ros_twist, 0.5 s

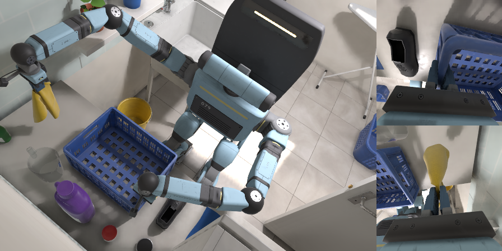R 634 -609 1188, 0 0 -100, 1 -100 0, 8. L 664 -21 1006, 0 0 -100, 0 -100 0, 10. Camera 935 116 2107, -52 -15 -84, -56 80 20

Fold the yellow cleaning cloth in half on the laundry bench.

right_twist: {linear: {x: 0.000, y: 0.000, z: 0.000}, angular: {x: 0.00, y: 0.00, z: 0.00}}
right_gripper: {position: 0.000}
left_twist: {linear: {x: 0.000, y: 0.000, z: 0.000}, angular: {x: 0.00, y: 0.00, z: 0.00}}
left_gripper: {position: 0.000}
